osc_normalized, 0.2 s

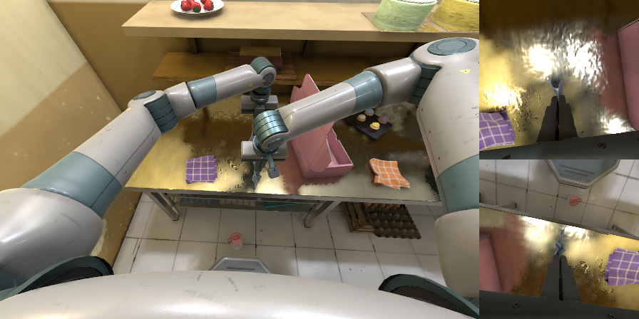R 482 -47 130, 22 2 -97, -6 100 1, 2. L 665 -40 127, 0 0 -100, 6 -100 0, 2. Base. Head 3 54. Camera 130 3 674, 58 3 -82, 5 -100 0

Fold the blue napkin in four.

[0.002, -0.057, 0.069, -0.006, 0.013, -0.038, 0.99, -0.001, -0.076, 0.072, 0.002, -0.005, -0.032, 0.99, 0.000, 0.000, 0.000, 0.000, 0.000]
